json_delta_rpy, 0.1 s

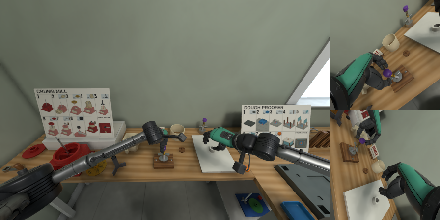R 464 -226 172, 38 -1 -93, 69 67 28, 29, tips 15 25 124, 24 69 125, 7 69 126, -9 40 66, -21 39 59. L 485 1 135, -1 -2 -100, -98 18 0, 35, tips 15 -22 124, 24 -72 125, 6 -72 125, -10 -40 66, -22 -40 59. Base. Camera 115 -1 596, 84 -1 -54, -1 -100 0

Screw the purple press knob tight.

{"left": {"position": {"x": 0.5, "y": 0.5, "z": -0.7}, "rotation": {"roll": 0.0, "pitch": -0.2, "yaw": 10.5}, "grip": 0.34, "thumb": {"thumb_x": 0.2, "thumb_y": -2.2, "thumb_z": 0.0}, "index": {"index_x": -0.9, "index_y": 2.3, "index_z": 0.1}, "middle": {"middle_x": 0.0, "middle_y": 1.1, "middle_z": 1.0}}}
